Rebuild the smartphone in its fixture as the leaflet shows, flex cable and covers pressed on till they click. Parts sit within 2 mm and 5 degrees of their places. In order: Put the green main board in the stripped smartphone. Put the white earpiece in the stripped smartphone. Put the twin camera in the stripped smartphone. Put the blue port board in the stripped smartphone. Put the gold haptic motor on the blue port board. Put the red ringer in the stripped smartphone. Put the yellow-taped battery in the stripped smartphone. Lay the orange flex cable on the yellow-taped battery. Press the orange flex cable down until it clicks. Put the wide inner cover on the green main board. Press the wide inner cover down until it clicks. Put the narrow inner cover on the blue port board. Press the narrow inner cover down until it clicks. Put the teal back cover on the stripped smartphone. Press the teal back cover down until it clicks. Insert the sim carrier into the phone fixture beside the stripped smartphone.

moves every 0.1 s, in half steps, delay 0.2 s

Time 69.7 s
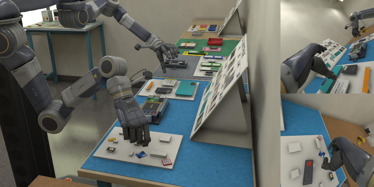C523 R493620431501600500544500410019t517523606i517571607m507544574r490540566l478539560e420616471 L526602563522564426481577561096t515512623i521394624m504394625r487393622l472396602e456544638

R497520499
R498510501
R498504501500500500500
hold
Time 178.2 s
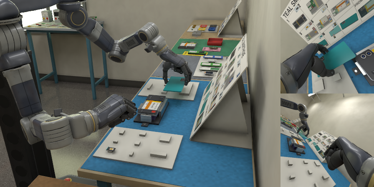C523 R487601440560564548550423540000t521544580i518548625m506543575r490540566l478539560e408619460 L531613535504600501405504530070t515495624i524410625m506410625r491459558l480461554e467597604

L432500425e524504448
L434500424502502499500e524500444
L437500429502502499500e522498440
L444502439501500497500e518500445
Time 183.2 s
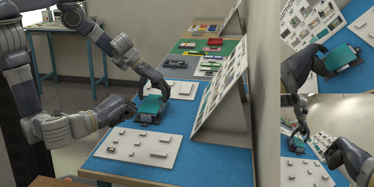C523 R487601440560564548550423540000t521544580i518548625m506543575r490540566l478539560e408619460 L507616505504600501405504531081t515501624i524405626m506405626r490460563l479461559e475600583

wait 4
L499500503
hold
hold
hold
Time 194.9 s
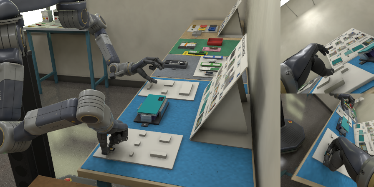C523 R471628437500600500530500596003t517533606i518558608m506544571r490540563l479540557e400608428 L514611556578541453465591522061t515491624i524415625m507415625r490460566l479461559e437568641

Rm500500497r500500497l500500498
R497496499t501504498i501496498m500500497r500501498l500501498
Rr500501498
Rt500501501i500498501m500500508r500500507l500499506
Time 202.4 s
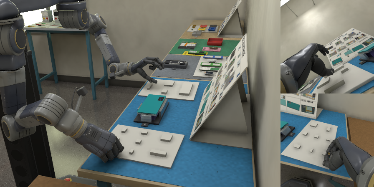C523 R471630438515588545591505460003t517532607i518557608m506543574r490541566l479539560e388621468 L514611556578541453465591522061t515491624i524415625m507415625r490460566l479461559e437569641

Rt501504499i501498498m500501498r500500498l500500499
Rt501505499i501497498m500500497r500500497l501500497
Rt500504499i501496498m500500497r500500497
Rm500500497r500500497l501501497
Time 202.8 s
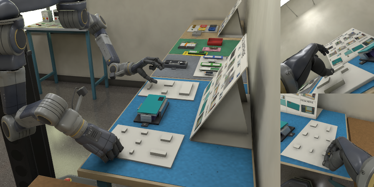C523 R471630437514588545591505460002t518532606i519555608m506543574r490541566l479539560e388621468 L514611556578541453465591522061t515491624i524415625m507415625r490460566l479461559e437569641

R498494501m500500497r500500497l501500497
R498488501m500500497r500500497l500500498
R498478501i501495497m500500497r500500497l500500498
R498474501
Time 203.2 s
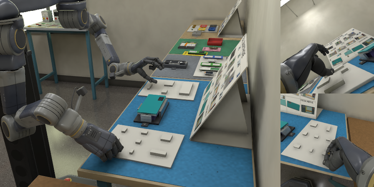C523 R471629438514588545591506460002t518533607i519556609m506544570r490540562l479539556e388621468 L514611556578541453465591522061t515491624i524415625m507415625r490460566l479461559e437569641

R497482499m500500497r500501498l500501498
hold
hold
Rm500501499r500501499l500501499
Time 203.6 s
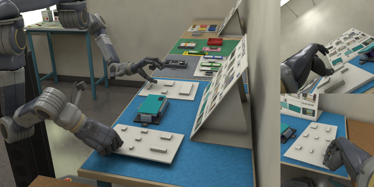C523 R471626438514588545591505460001t518533607i519556609m506544567r490541559l479540553e388621465 L514611556578541453465591522061t515491624i524415625m507415625r490460566l479461559e437569641

Rl501499501
Rl501499501
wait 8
R499502498
R499508498
R497510499
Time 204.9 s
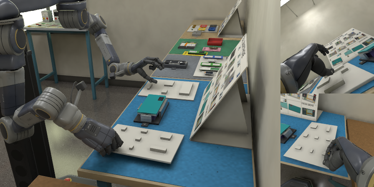C523 R471626438514588545591505460002t518533607i519556609m506544564r490542558l479539553e388621465 L514611556578541453465591522061t515491624i524415625m507415625r490460566l479461559e437569641

R497510499
R497510499
R497510499
hold
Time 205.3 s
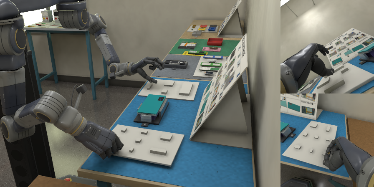C523 R471628437514588545592506460002t518533607i519556609m506544564r490542558l479539553e388621466 L514611556578541453465591522061t515491624i524415625m507415625r490460566l479461559e437569641

hold
hold
R498500501t500501499i500497498
Rt501500500i500499500
Rt500498500i500502500
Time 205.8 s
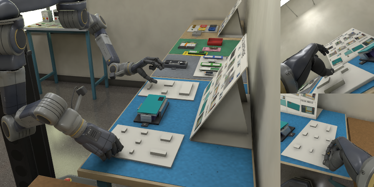C523 R471629437514588545591505460002t518533607i519556609m506544564r490542558l479539553e388621468 L514611556578541453465591522061t515491624i524415625m507415625r490460566l479461559e437569641

Rt500497500i500503500
Rt500495500i500507500m500500501r500500501l500500501
Rt499489501i498514499m500499505r500500502l500500503
Rt499493501i498511499m500500506l500500503
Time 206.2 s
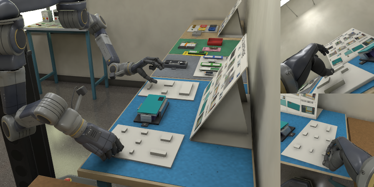C523 R471629438515588545591505460005t518531607i519558609m506544564r490542558l479539553e388621468 L514611556578541453465591522061t515491624i524415625m507415625r490460566l479461559e437569641

Rt499496499m500500506r500500502l500499503
Rm500500505r500500502l501499503
Rl500500502
R499494498498500501500r500500502l500500502
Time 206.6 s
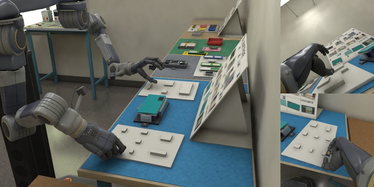C523 R471629438514588545591505460019t517523607i517570608m506544571r490542561l479539557e388621468 L514611556578541453465591522061t515491624i524415625m507415625r490460566l479461559e437569641

R499486498495500503500m500500501r500500502
R499484498483500507500
R499490498467502511500r500500502
R499494498457504514500
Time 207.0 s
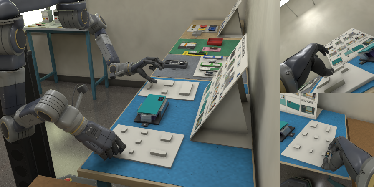C523 R471628437513590542591506460019t517523606i517571608m506544574r490542563l478538559e388621466 L514611556578541453465591522061t515491624i524415625m507415625r490460566l479461559e437569641

R502494499454502516500r500499501
R501496497460502515500r500499501
R498498496469502510500
R499500498480502506500r500499501
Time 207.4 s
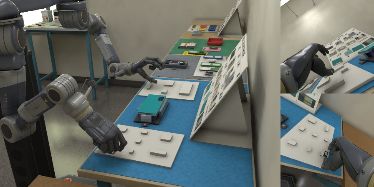C523 R471627436504599512590502457019t517523606i517571608m506544574r490541565l478538559e388621466 L514611556578541453465591522061t515491624i524415625m507415625r490460566l479461559e437569641

R499504498
hold
R497502499
hold
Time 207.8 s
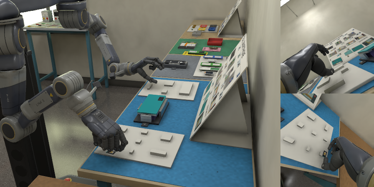C523 R471627435500600500590500456019t517523606i517571608m506544574r490540566l478538559e388621467 L514611556578541453465591522061t515491624i524415625m507415625r490460566l479461559e437569641

hold
R497508499500498500500
R499516498
R499516498500498500500
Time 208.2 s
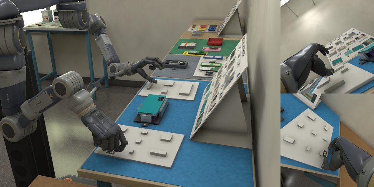C523 R471627435500600500590500456019t517523606i517571608m506544574r490540566l479538559e388621468 L514611556578541453465591522061t515491624i524415625m507415625r490460566l479461559e437569641

R498512501
R497508499
R497504499
hold
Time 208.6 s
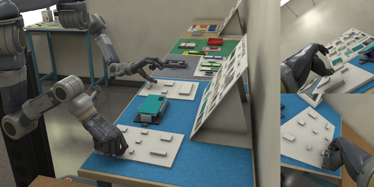C523 R471630435500600500590500457019t517523606i517571607m506544574r490540566l479538559e388621472 L514611556578541453465591522061t515491624i524415625m507415625r490460566l479461559e437569641

hold
Rt500505500i500495500
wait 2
Ri501496501
Ri501496501
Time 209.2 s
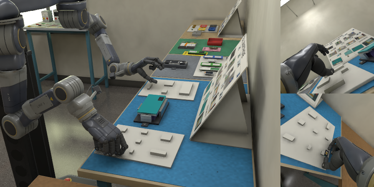C523 R471631435500600500590500457015t517526606i517567607m506544574r490540566l479538559e388621473 L514611556578541453465591522061t515491624i524415625m507415625r490460566l479461559e437569641

Rt501502500i501496500
Rt501503500i500495500
Rt500501499i499499499
Rt500503499i500497499m500500497r500500497l501501498
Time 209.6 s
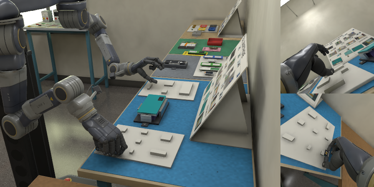C523 R471631434500600499590499457011t517528606i518564607m506544574r490540566l479538559e388621472 L514611556578541453465591522061t515491624i524415625m507415625r490460566l479461559e437569641

hold
R502502499m500500497r500500497l501501497
R505500497m500500497r500500497
R511500494t501504498i501496499m500500497r500500497l500500498
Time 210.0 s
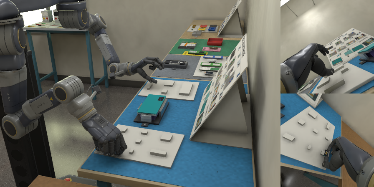C523 R471631435500600500590500457011t517528606i518564607m506544572r490540564l479539557e388621472 L514611556578541453465591522061t515491624i524415625m507415625r490460566l479461559e437569641

R514500492m500500497r500500497l500500498
R517500493i500498500m500500497r500500497l500500498
R517498493t500502500i500498500m500500497r500501498l500501498
R512498496t500502500e501496468
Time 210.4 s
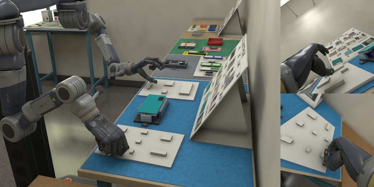C523 R473631434500600500590500457005t518531605i519560606m506544568r491540560l479540555e388621467 L514611556578541453465591522061t515491624i524415625m507415625r490460566l479461559e437569641

R504500498t500503500i500498500m500501498r499501499l500501499e498496483
Ri500498500r499501499
Rt500502500
Rt500502500i500498501r500501499
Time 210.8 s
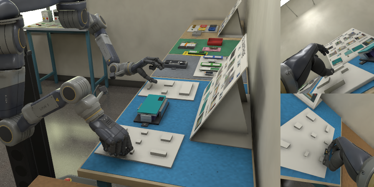C523 R476631433500600500590500457002t518534605i519558606m506544565r490541558l479541553e389620460 L514611556578541453465591522061t515491624i524415625m507415625r490460566l479461559e437568641

Ri500498500
Rt500502499
R499498498t500500499i500501501m500500502r500500502l500500501
R499494498t500496501i499506502m500499505r500497503l500500503
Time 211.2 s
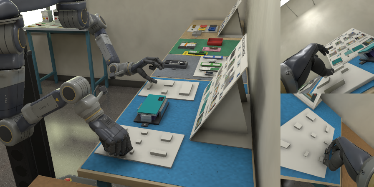C523 R476630433500600500590500457000t518535605i519555606m506545564r490542557l478541552e389620460 L514611556578541453465591522061t515491624i524415625m507415625r490460566l479461559e437568641

R498484501500492500500t500493502i499509501m500499508r500500505l500499503
R498476501500478500500i499508501r500499504l501498505
R497482499500460500500m500500505
R499492498502444499500r500500502
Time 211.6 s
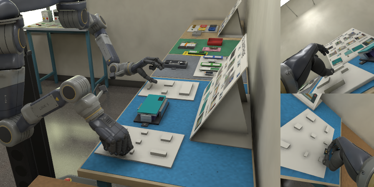C523 R476629433500600500591500459004t518533606i518560608m507544569r490540561l478541555e389620458 L514611556578541453465591522061t515491624i524415625m507415625r490460566l479461559e437568641

R500498500502436499500r500500502l500500502
R499498498500436500500r500500502
R498498501500436500500r500500502
R499498503502434499500e501474434
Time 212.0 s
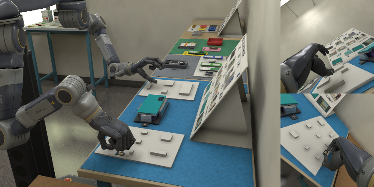C523 R476627433500600500600500497009t518530607i518565608m507544574r490540564l479539559e389618449 L514611556578541453465591522061t515491624i524415625m507415625r490460566l479461559e437568641

R500498500502434499500
R500498500502436499500
R501498502502436499500
R499500503500436500500
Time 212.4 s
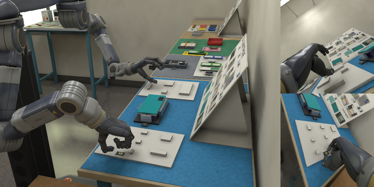C523 R477626433499600500589501545010t518529607i518565608m507544574r490540566l479539560e390612435 L514611556578541453465591522061t515491624i524415625m507415625r490460566l479461559e437568641

R499500503500436500500
R498500501502438499500
R500500500501452497500
R500500500499470498500
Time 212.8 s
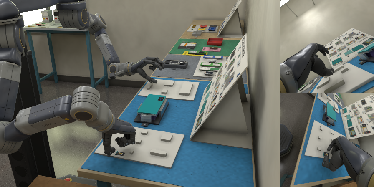C523 R477626433499600500558500582010t518529607i518565608m507544574r490540566l479539560e396605424 L514611556578541453465591522061t515491624i524415625m507415625r490460566l479461559e437568641

R498504501500486500500
R498506501500496500500
hold
hold
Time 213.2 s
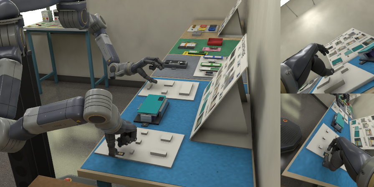C523 R477627433500600500535500594010t518529607i518565608m507544574r490540566l479539560e401601420 L514611556578541453465591522061t515491624i524415625m507415625r490460566l479461559e437568641

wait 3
R498498501
hold
hold
R501508502500496500500e503494494
R501514502500492500500
R500516500500494500500
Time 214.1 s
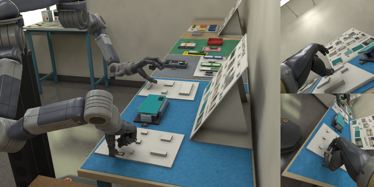C523 R477627433500600500535500594010t518529607i518565608m507544574r490540566l479539560e401601420 L514611556578541453465591522061t515491624i524415625m507415625r490460566l479461559e437568641

R500512500
R498506501
hold
hold
